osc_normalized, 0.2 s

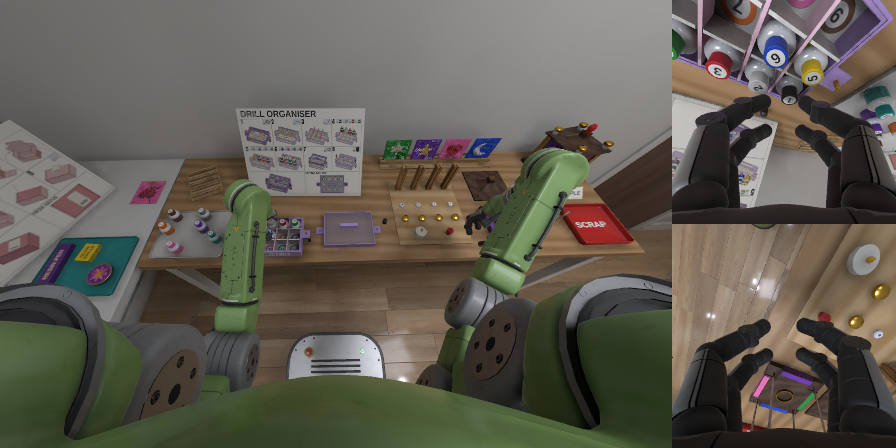R 408 -424 119, 0 0 -100, 88 48 0, 26, tips 18 -21 146, 18 21 147, -18 21 147, -18 -21 147. L 505 245 84, 43 25 -87, -50 87 0, 27, tips 18 22 146, 18 -21 146, -18 -21 146, -18 21 146. Base. Camera 100 -2 685, 53 -1 -85, -2 -100 0

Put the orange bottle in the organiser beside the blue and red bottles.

[0.002, 0.000, -0.001, 0.000, 0.000, 0.000, 0.59, 0.000, 0.000, 0.000, 0.000, 0.000, 0.000, 0.000, 0.000, 0.000, 0.000, 0.000, 0.000, 0.169, 0.253, 0.019, 0.000, 0.000, 0.000, 0.56, 0.000, 0.000, 0.000, 0.000, 0.000, 0.000, 0.000, 0.000, 0.000, 0.000, 0.000, 0.000, 0.000, 0.000, 0.000]
